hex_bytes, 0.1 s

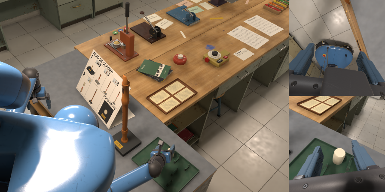R 191 1271 893, 35 43 83, 92 -30 -24, 62. L -488 1190 1071, 0 100 0, 99 0 10, 94. Base. Camera 1409, 4 71 70, 100 -6 0

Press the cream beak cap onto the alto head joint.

7988078277E88298D6571800800800800800800000800800800
